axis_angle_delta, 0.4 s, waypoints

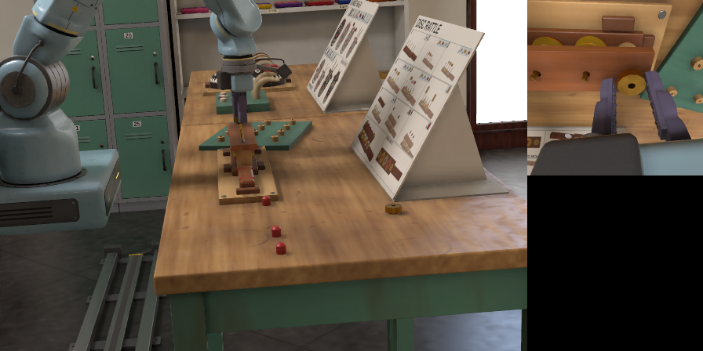R 446 120 89, 0 0 -100, -23 97 0, 28. Base. Camera 386 -1626 405, 5 97 -25, 100 -7 -6

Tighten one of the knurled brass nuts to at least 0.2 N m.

position: 0.1 0.3 0.0; rotation: -0.02 -0.01 1.00 7.5; gripper: 0.0
base: 0.0 0.0 0.0
